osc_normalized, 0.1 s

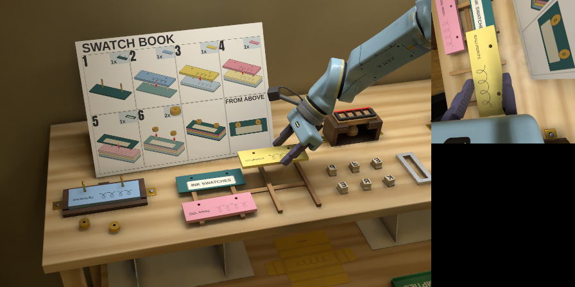R 567 195 68, 2 63 -78, 100 -3 1, 51. Base. Camera -271 527 763, 77 -17 -62, -22 -98 0

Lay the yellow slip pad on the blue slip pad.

[0.002, 0.141, 0.004, 0.000, 0.000, 0.000, -0.13, 0.000, 0.000, 0.000]
